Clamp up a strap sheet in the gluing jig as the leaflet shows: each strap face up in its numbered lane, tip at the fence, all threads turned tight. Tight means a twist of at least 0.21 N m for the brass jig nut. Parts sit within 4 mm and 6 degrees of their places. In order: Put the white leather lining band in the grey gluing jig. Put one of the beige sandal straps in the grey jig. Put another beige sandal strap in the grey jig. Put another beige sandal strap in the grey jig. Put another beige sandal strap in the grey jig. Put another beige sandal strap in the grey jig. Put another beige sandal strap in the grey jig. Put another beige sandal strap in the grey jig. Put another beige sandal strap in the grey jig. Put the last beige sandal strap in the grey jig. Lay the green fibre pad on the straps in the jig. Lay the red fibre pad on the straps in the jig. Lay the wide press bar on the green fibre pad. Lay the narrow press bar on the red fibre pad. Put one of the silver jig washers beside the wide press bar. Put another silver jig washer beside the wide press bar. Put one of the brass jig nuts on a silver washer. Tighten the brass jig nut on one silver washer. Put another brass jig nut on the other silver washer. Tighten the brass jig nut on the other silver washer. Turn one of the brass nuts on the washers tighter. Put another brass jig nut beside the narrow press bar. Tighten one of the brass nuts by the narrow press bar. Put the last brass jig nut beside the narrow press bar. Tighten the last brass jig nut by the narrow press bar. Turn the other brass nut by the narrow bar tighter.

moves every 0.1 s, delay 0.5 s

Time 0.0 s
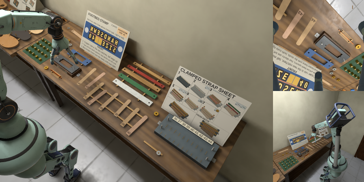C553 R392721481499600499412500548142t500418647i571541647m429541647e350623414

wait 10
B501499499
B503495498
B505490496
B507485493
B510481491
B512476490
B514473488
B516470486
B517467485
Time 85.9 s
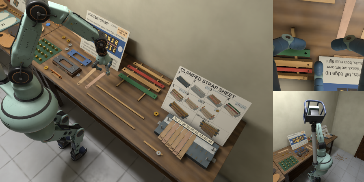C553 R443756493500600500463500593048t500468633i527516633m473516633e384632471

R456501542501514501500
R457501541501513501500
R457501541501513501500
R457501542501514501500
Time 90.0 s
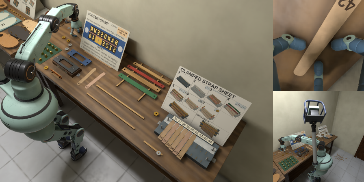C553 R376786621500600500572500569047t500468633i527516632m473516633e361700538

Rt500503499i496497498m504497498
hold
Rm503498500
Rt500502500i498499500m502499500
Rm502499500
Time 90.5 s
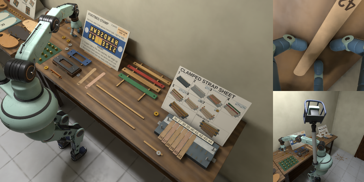C553 R376786621500600500572500569041t500471632i524514632m476514632e361700538

Rt500502500i498499500
R500499500m502499500
R500496500t500503500i498498500
R500491500m502498500
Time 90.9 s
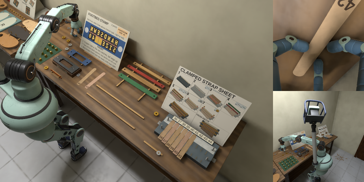C553 R376786621500600500572500569033t500474631i521512631m479512631e361700538

R500489500t500504499
R500488500i498498499m502497499
R500485500
R500479499m501497499
R498467497
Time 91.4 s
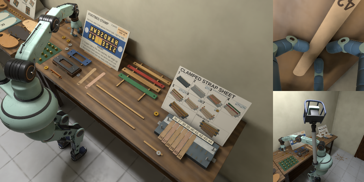C553 R376785621500600500572500569031t500474632i519512631m481512631e361698538

R494455493
R483457481
R472465468i500497500m500497500
R467475459
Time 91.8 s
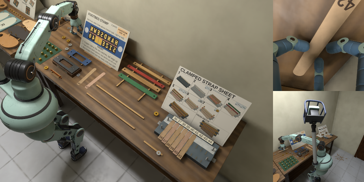C553 R376779621500600500572500569030t500474633i518512631m482512631e361694537

R466485459
R473491468
R482495479
R492498490
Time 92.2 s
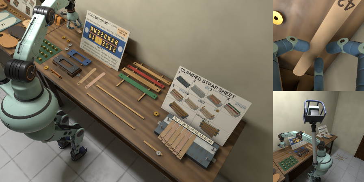C553 R371762615500600501572499569030t500474633i518512631m482512631e358670530

R497499497
hold
hold
hold
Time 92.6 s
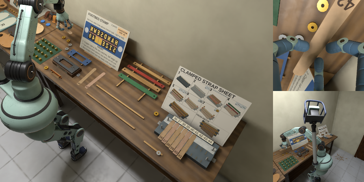C553 R359755599501600501572499569030t500474633i518512632m482512632e353653520

B500499500
B500496500
B500493500
R501500499 B500490500
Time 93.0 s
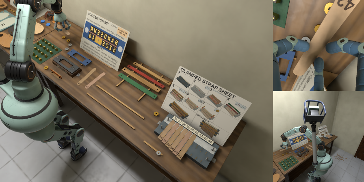C553 R357755598500600500572500569030t500474633i518512632m482512632e353653520

B500487500
B500484500
B500482500
B500480500
B500477500
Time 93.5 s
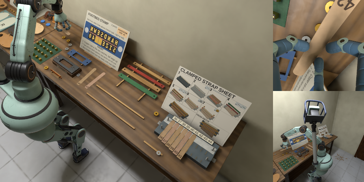C553 R359755596500600500572500569030t500474633i518512632m482512632e355653518

B501474500
B501472500
B500471500
B500469500
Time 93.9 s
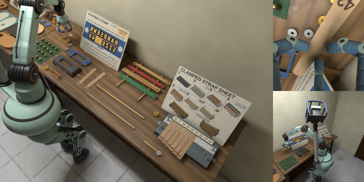C553 R364755592500600500572500569030t500474633i518512632m482512632e361653513

B500467500
B500466500
B500464500
B500463500
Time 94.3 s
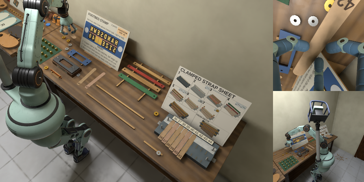C553 R374755584500600500572500569030t500474633i518512632m482512632e370653505

B500462499
B501462499
B501462500
B500461500
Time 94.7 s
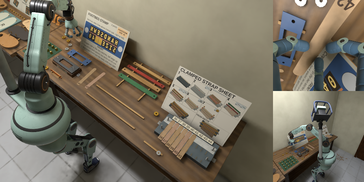C553 R385755575500600500572500569030t500474633i518512632m482512632e382653496

B500460500
B500460500
B500462500
B501462500
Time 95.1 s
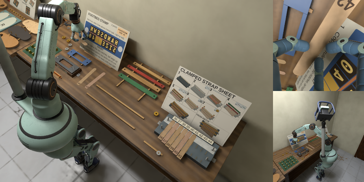C553 R398755564500600500572500569030t500474633i518512632m482512632e395653485

B501462500
B500463500
B500465500
B500467500
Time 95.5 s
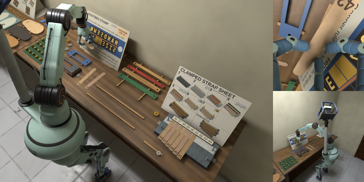C553 R411755553500600500572500569030t500474633i518512632m482512632e408653474

B500468500
B500470500
B500472500
B501474500
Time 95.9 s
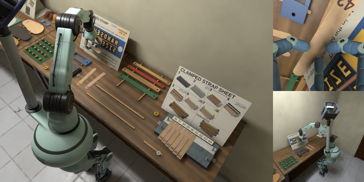C553 R424755543500600500572500569030t500474633i518512632m482512632e421653464

B501475500
B500478500
B500481500
B500484500
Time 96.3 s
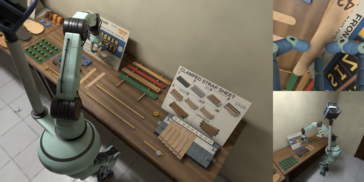C553 R435755534500600500572500569030t500474633i518512632m482512632e431653455

B500486500
B500488500
B500491500
B500495500
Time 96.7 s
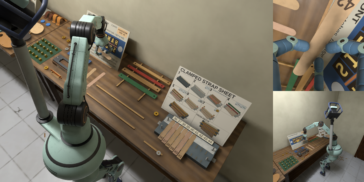C553 R443755527500600500572500569030t500474633i518512632m482512632e439653449

B500498500
hold
hold
hold
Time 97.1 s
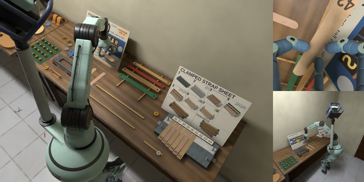C553 R447755524500600500572500569030t500474633i518512632m482512632e443653446

R506500492
R513501483
R522501471500499500500
R530501460500498500500
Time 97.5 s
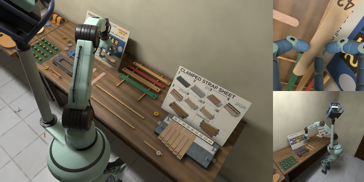C553 R448755523500600500572500569030t500474633i518512632m482512632e443653445

R535501454500495500500
R537502452499491500500
R537502453499488500500
R537502452500485499500
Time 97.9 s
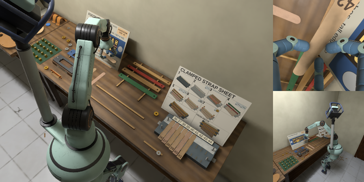C553 R451755518500600500572500569030t500474633i518512632m482512632e446648441

R537502451500483499500
R537501452499483499500
R537501452499483499500
R537502452499482499500
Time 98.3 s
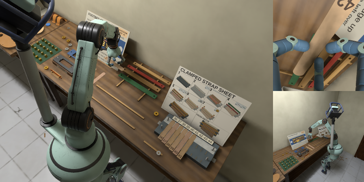C553 R467756498500600500565500576030t500474633i518512632m482512632e452639429

R537502452499482499500
R538502451499483500500
R538502452499483499500
R538502451499482499500
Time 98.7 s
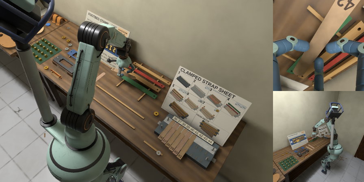C553 R483756477500600501543499590030t500474633i518512632m482512632e457633417

R537501451499482499500
R538501451499482499500
R537502452499483499500
R538503452499483499500
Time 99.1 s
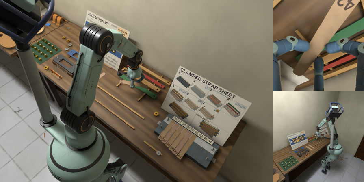C553 R499757455500600501518499598030t500474633i518512632m482512632e462630408

R538502452499483499500
R538502451499482500500
R538502452499482500500
R538502452499483499500
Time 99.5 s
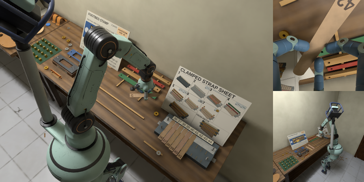C553 R515758434500600502491498600030t500474633i518512632m482512632e468630401

R538502452499483499500
R538502451499482499500
R538502452499483499500
R538501451499483500500
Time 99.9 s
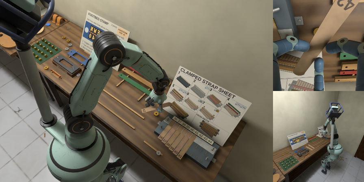C553 R532759413499600502465497594030t500474633i518512632m482512632e477632394

R538501451499485500500
R537503452499487499500
R535507455499491499500
R531512460499495499500
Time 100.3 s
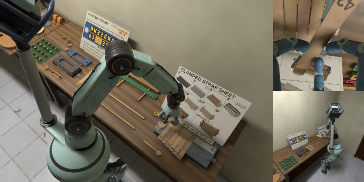C553 R548760392499600502441497581030t500474633i518512632m482512632e487637386

R520517475
R508518490499499499500
R502512499
hold
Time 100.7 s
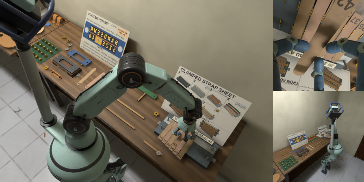C553 R564761370498600502426497567030t500474633i518512632m482512632e498646377

hold
hold
hold
hold
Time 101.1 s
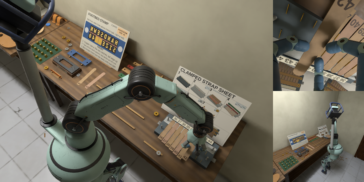C553 R571768361498600501423498564030t500474633i518512632m482512632e504652373

hold
R499507499500500501500
R499514499
R499517499
R498516499501500501500
R499512499
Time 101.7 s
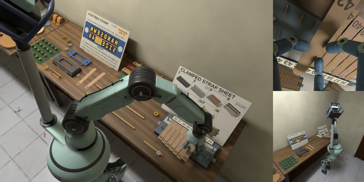C553 R571768361499600501423499564030t500474633i518512632m482512632e504652373

R500508500
R502504502
R502502503
R502500503
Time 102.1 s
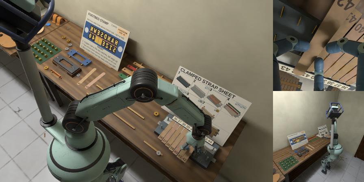C553 R571774361498600501423498564030t500474633i518512632m482512632e507655372

R502500503
hold
hold
hold
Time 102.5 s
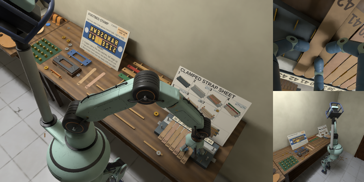C553 R571777361497600502423497564030t500474633i518512632m482512632e508657372

R501500500
hold
R501500500i498498499m501498499
hold
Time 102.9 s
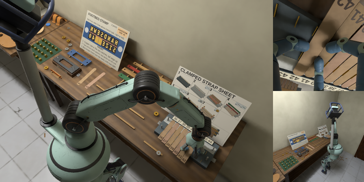C553 R572777362497600502423497564030t500474633i519511632m482511632e508657373

hold
Rt500503499i499499499m500498499
Rt500501500i500499500m500499500
Rt500499500i502501500m499501500
Rt500496499i504502500m497502500
Rt500494500i505503500m495503500
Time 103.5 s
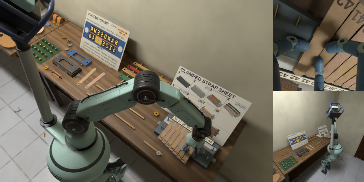C553 R572777362497600502423497564029t500474633i518511632m483512632e508658373

Rt500494500i507504501m492504501
Rt500497500i506503501m493503501
hold
hold
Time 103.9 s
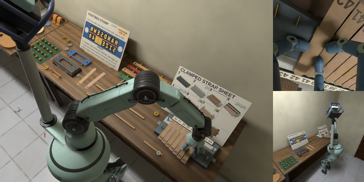C553 R572777362497600502423497564032t500473633i519512632m482512632e508658373

hold
R500492500i501500500m499500500
R500483500
R498473501500501500500
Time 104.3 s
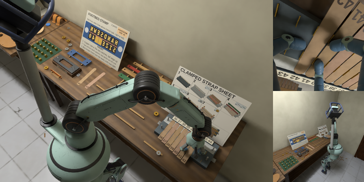C553 R572777362497600502423497564046t500468633i526516633m474516632e508658373

R494467505500502500500
R480471518500506500500
R465480532500511500500
R457490539500517500500
